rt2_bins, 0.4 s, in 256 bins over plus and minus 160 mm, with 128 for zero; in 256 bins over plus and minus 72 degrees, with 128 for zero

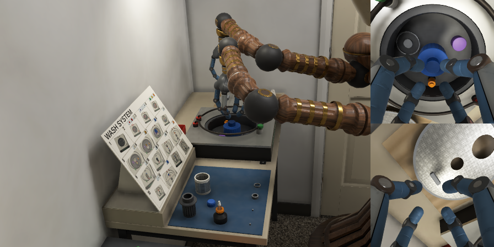R 686 -422 1018, 1 0 -100, -9 100 0, 55, tips 0 -37 179, 37 0 179, 0 37 179, -37 0 179. L 636 -45 989, 0 0 -100, 35 94 0, 45, tips 0 32 178, 32 0 179, 0 -32 179, -32 0 179. Camera 507 1494 1679, 19 -88 -43, -98 -17 -10

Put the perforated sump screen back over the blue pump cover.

0 124 132 84 128 128 112 184 128 128 128 128 128 128 128 128 128 128 128 128 128 128 128 128 128 128 197 128 128 128 128 128 128 128 128 128 128 128 128
